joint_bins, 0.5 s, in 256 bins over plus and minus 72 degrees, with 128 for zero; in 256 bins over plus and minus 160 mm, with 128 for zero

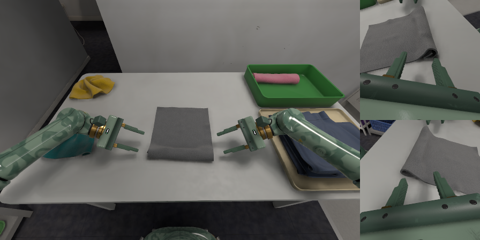R joints 39 53 -43 100 137 -76 98, 440 -161 52, -9 87 -48, 89 28 35, 56. L joints 38 52 -42 101 135 -74 98, 446 155 53, -7 -87 -48, -89 28 -37, 55. Torso joints 235. Base. Head 0 52. Camera 186 0 512, 61 0 -79, 0 -100 0

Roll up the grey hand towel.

133 131 119 128 131 134 163 130 133 132 120 129 131 134 164 127 128 128 128 128 128 128
